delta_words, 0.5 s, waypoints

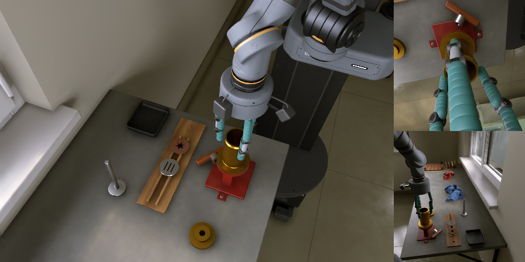R 97 659 452, 0 100 -1, -19 1 98, 66. Base. Camera 826, 0 81 59, 100 -1 0

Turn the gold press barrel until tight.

R down 1 cw 16 close 21 B500500500
